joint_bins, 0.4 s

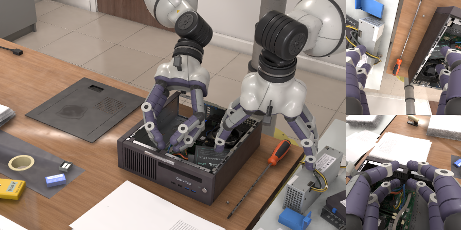R joints 83 -8 -98 52 40 -42 154, 1027 246 113, 75 33 -57, 39 -92 0, 18, tips 29 -22 235, 29 22 235, -29 22 235, -29 -22 235. L joints 83 26 -70 40 -102 104 -56, 906 467 127, -15 -6 -99, 36 -93 0, 202, tips 29 116 235, 29 -115 234, -29 -116 235, -29 115 235. Torso joints 591. Camera 1924 924 930, -67 -50 -55, -61 79 2

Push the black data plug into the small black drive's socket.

132 130 130 132 132 125 126 23 128 128 128 128 128 128 128 128 128 128 128 128 128 128 128 128 128 128 128 255 128 128 128 128 128 128 128 128 128 128 128 128 127
